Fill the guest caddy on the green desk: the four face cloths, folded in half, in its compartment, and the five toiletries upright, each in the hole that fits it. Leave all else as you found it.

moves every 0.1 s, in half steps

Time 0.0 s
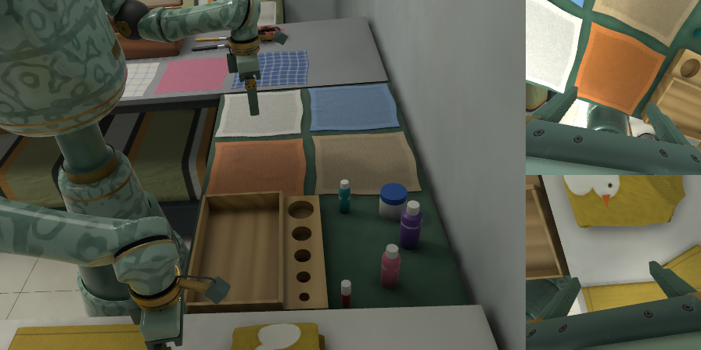C538 R453658356499600500509500400110e387576365 L484640505500600500509500400110e418594533

hold
R500498500 L500498500
Re497504494 Le499510494
Re495508492 Le499520492
Re493510493 Le499522492
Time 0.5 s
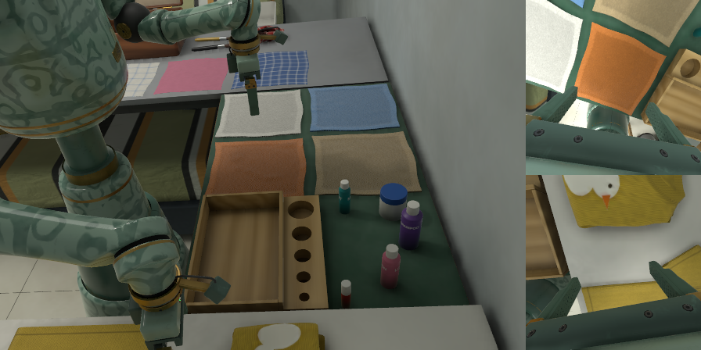C538 R453658356499600500509500400110e387576364 L484640505500600500510500400110e417596532

R500500500 L500500500
hold
hold
hold
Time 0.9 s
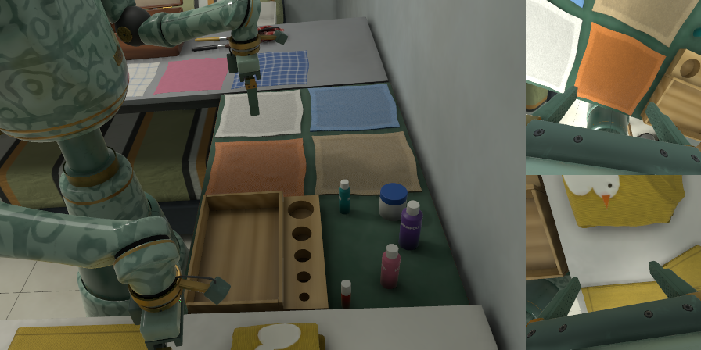C538 R453658356499600500509500400110e386577363 L485640505500600500509500400110e418597532

R502494518500494500500 L499498506500508500500
R505486536500488500495 L499498510500516500495
R511480557500480500500 L497500516500524500500
R514476573500476500493 L498500518500532500496
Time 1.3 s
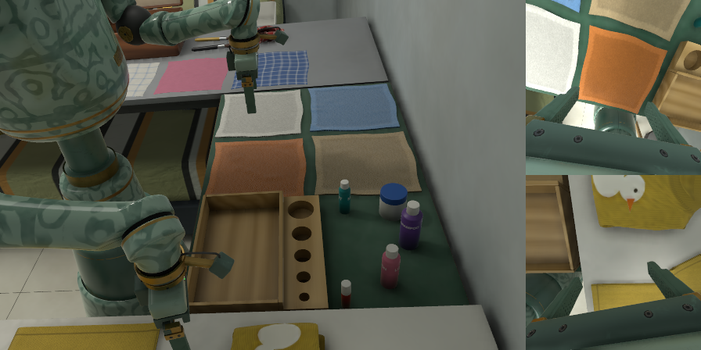C538 R454656362499600500517500402105e386577363 L484640507500600500499500400105e418597534

R515472579500474500500 L498500520500536500500
R515472579500472500496 L498498520500536500496
R515474579500472500500e516512505 L498498522500534500500
R515474581502474500496e521516508 L498498520500536500497
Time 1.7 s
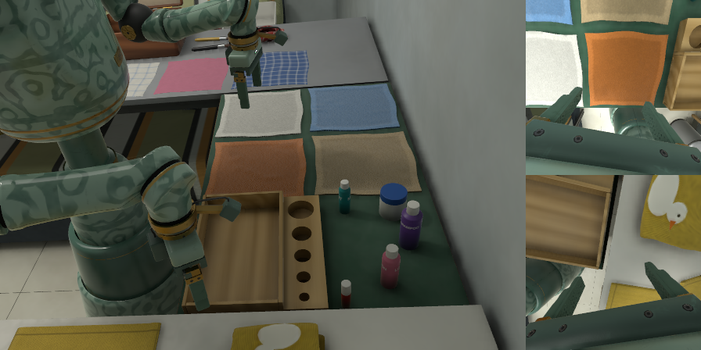C538 R458649381500600499539500408093e389578363 L484640512500600500470500405094e418598540

R515474581502474500500e525516510 L498500522500536502500
R515472581500472500497e531514511 L498500522500536500496
R515472581500472500500e535516515 L498500520500534500500
R515474577502474500500e536518519 L496500520500532500500
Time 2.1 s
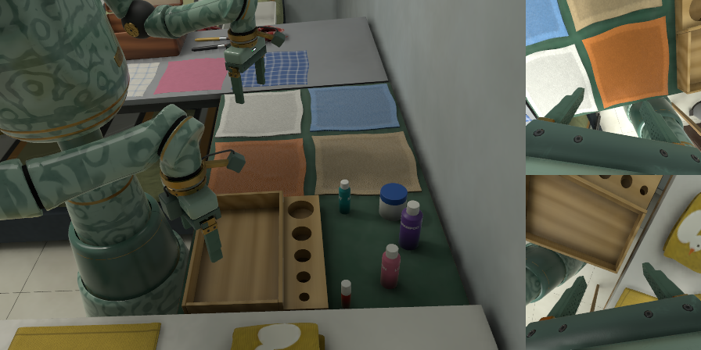C538 R461643398500600499557500418090e396581366 L483640517500600500446500416090e418598546

R511480563502480500500 L497500516500528500500
R508484545500484500500 L497500512500520502500
R504490524 L499498506500510502500
R501496508502498500497 L500498502500504500497
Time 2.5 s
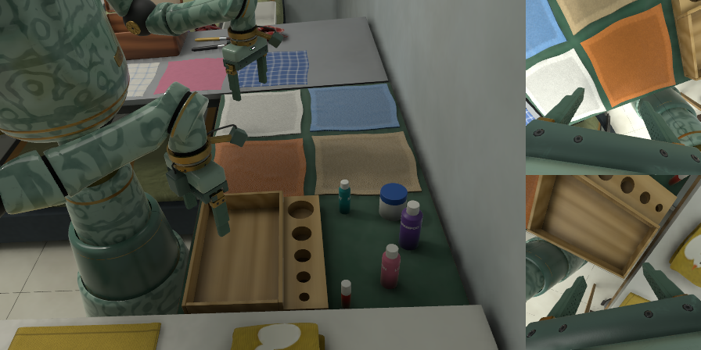C538 R463641406500600499564500423090e401584369 L483640519500600500436500423089e418597549

R500500502502500500500 L500500500500500500497
hold
R500500500
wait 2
R502500518500494500497 L498498502500506498500
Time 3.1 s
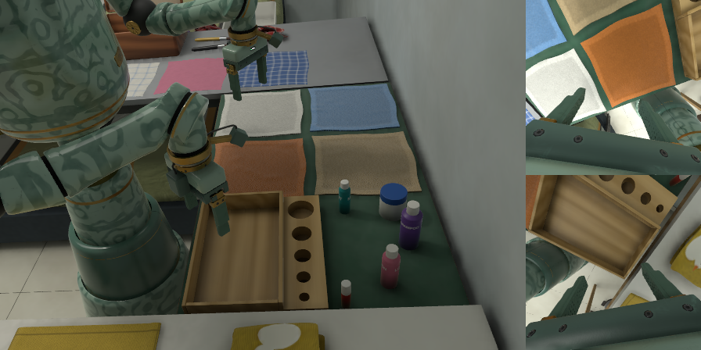C538 R463641407500600500564500423087e401584369 L483640519500600500436500423087e418597549

R507500538500488500500 L498498504500514500493
R513498561500480500500 L499500508500524500500
R516498575500476500490e538530545 L499500510500528500495
R517498583500474500500e541532553 L499500510500530500500
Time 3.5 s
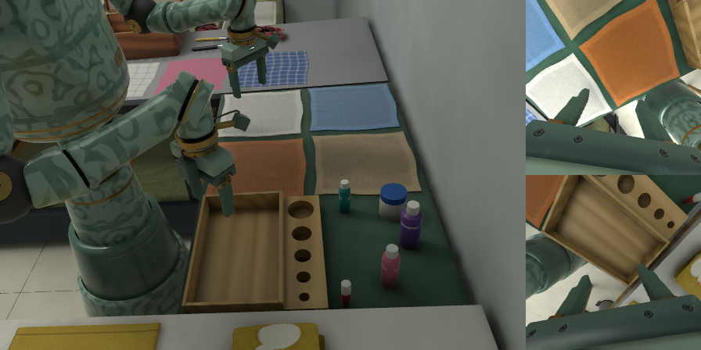C538 R465641418500600500574500433074e407588375 L483640520500600500425500434075e418597552

R519496585500472500495e543530557 L497500510498532500494
R519496583500472500500 L497500510498532500500
R517498585500472500495 L499500512500532500495
R517498583500474500500 L499498510500532500500
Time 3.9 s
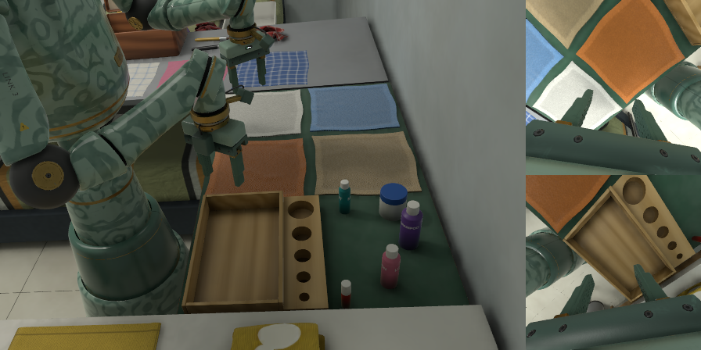C538 R469640434500600500585500447064e417594387 L482640522500600500413500450064e419596556

R517498585500474500494 L497498510500530500494
R517498583502474500500 L497500510500530500500
R517496583502472500495e534510567 L497500510500532500495
R519496583500472498500 L497500510500532500500
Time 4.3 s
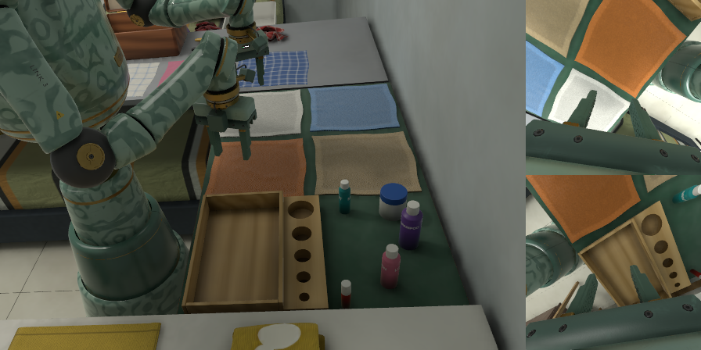C538 R473640454499600500595501467053e425596401 L482640525500600500403500475053e419595559

R519498585500472498495 L499500510500530500495
R517498585500474500500 L499500512500530500500
R517496581502474500497 L499498510500530500497
R514496565502478500500 L497498508500524500500
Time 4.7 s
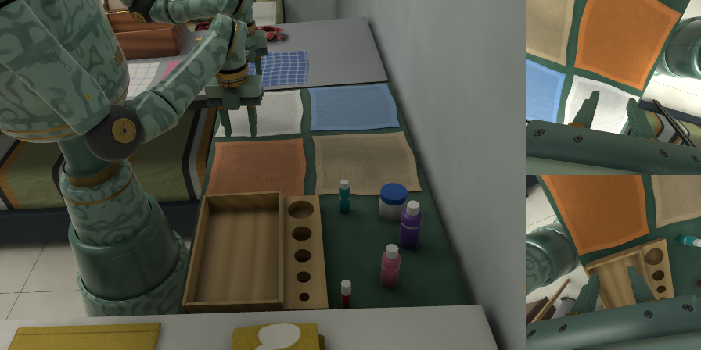C538 R477640470500600499599500485045e433595415 L482640527500600500400500495045e419594563

R508498545500484500500 L497500506500518500500
R504498524 L498500502
hold
R500500500 L500498500500500500500
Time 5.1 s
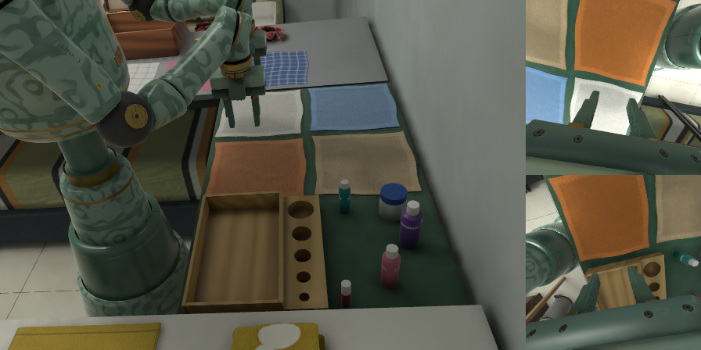C538 R479639478500600499600500494045e436594421 L482640528500600500400500506045e419594564

hold
hold
hold
R500502498 L500504498
R500512498e503512494 L500514498e507508509
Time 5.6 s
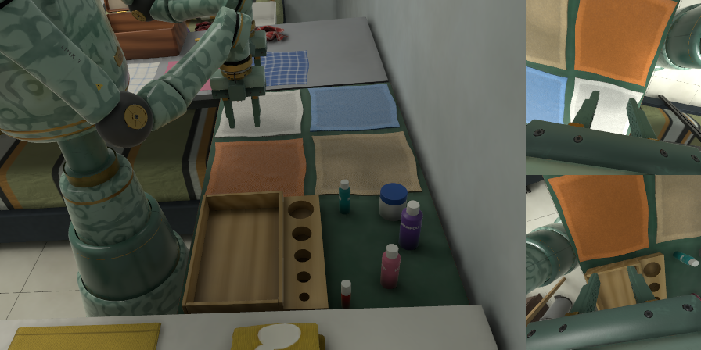C538 R479640478500600500600500494045e436594421 L482640528500600500400500506045e419594564

R498526500e509524489 L498526500e512518519
R498540500e513534489 L498540502e512528523
R500550502e513536489 L500548500e514530521
R500552500e511538489 L500552500e512532519
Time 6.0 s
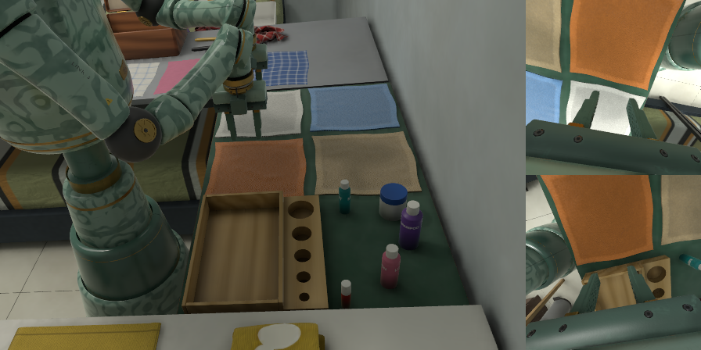C538 R479648478500600500600500494045e438600419 L482648528500600500400500506045e422599568

R500546500e511538491 L500546500e511532515
R500540500e511538491 L498540500e511534513
R500542500e511540491 L498542500e511534513
R500542500e511540491 L500544500e511534513
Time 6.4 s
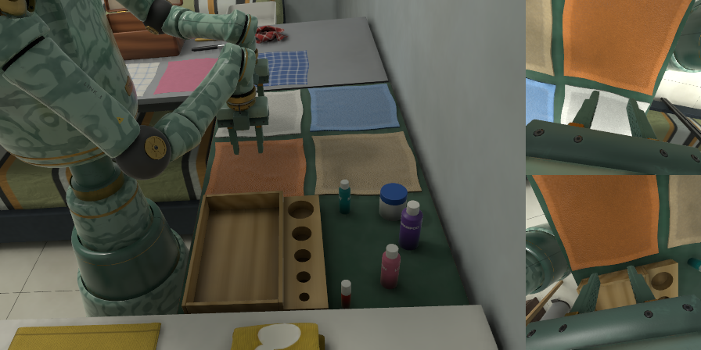C538 R479658478500600500600500494045e441609417 L482658528500600500400500506045e424606571

R500542500e511538491 L500542500500500502500e511534513
R498540500e511538491 L500538500e511534513
R500538500e513538491 L500538498e511534513
R500542500e515538491 L498542500e511534515
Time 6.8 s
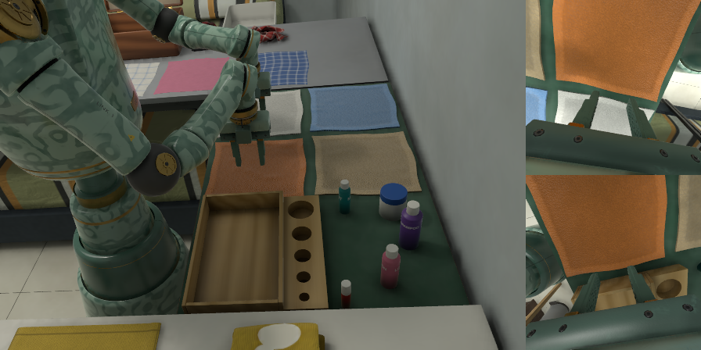C538 R479667478500600500600500494045e443617415 L482667528499600500400499506045e426614574

R498542500e517536488 L498542500e512532519
R500534500e521532486 L500534500e516528521
R500524500e525526486 L500524500e518522521
Re521508488 Le514506517
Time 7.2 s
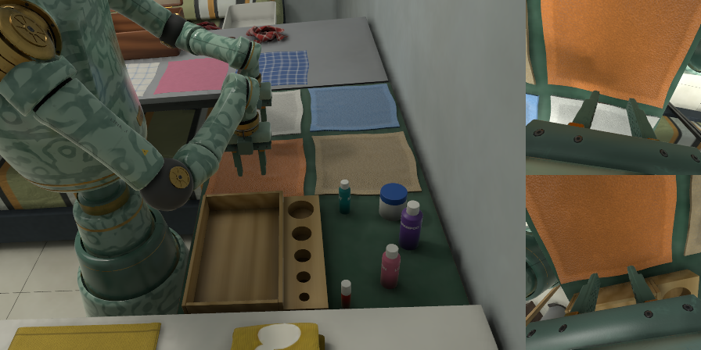C538 R479674478500600500600500494045e448624413 L482674528500600500400500506045e430620578

hold
L500498500500500498500
hold
hold
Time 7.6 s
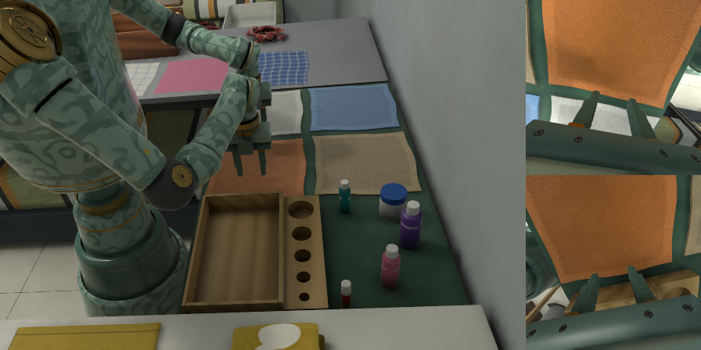C538 R479674478500600500600500494045e449623412 L482674528500600500400500506045e430619579

R496512496502500500500 L502512500
R492524495 L504524498498502502500
R494536495 L504536498
R498544498 L502542500500500500500
